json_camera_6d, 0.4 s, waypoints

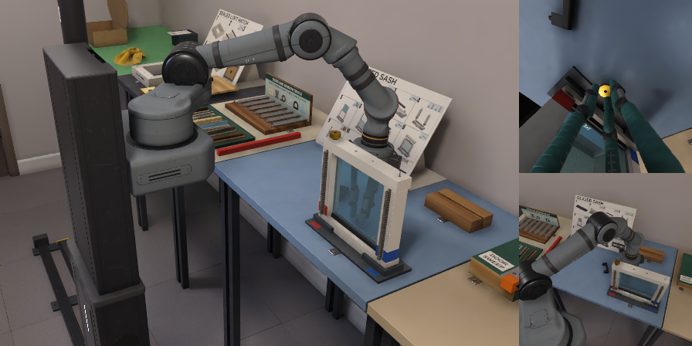R 262 108 1420, -8 91 42, 85 -15 50, 25. Base. Camera 769, 1 -89 -45
{"arm": {"position": [0.262, 0.108, 1.420], "rotation": [-0.519, -0.395, 0.758, 0.851, -0.153, 0.503], "gripper": 0.025}, "base": [0.000, 0.000, 0.000]}

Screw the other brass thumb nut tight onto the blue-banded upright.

{"arm": {"position": [0.304, 0.037, 1.382], "rotation": [-0.825, -0.166, 0.540, 0.558, -0.380, 0.737], "gripper": 0.000}, "base": [0.000, 0.000, 0.000]}
